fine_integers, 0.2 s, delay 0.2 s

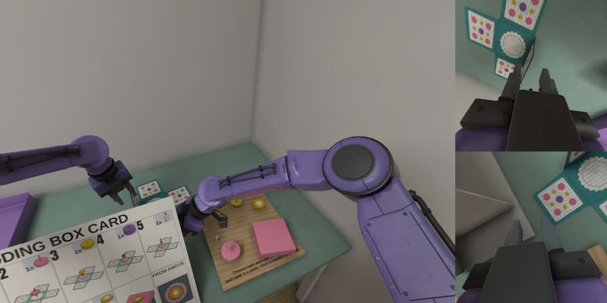R 515 93 57, 3 61 -79, 100 -5 0, 34. L 620 242 127, 17 -11 -98, -54 82 -18, 34. Base. Camera 136 -12 640, 79 -12 -61, -15 -99 0
51465,9316,5698,-18950,-17950,-6517,3438,61995,24164,12679,-8635,28785,-2337,3400,0,0,0

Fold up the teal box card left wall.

51457,9311,5688,-18952,-17952,-6517,3438,61445,24272,12697,-5985,29314,-2768,3400,2,0,0
